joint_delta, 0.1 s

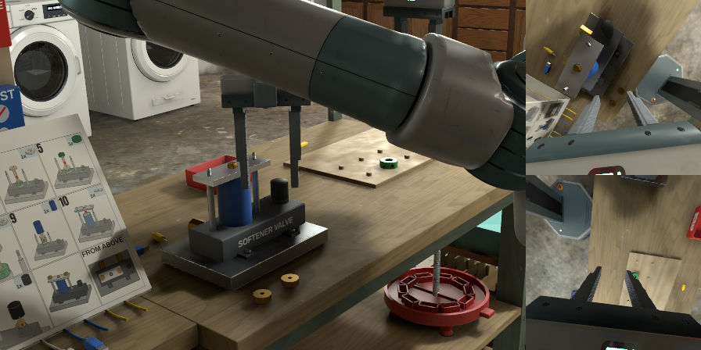R joints 117 54 -97 116 -70 96 -27, 508 -288 239, 0 0 -100, 100 -1 0, 56. L joints 120 40 -111 124 -72 77 29, 482 173 168, 0 0 -100, -76 -65 0, 64. Torso joints 674. Base. Camera -238 949 538, 65 -69 -32, -74 -68 -4

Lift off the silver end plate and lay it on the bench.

R499500500500499500500500 L499476548395539563215500 B500500500
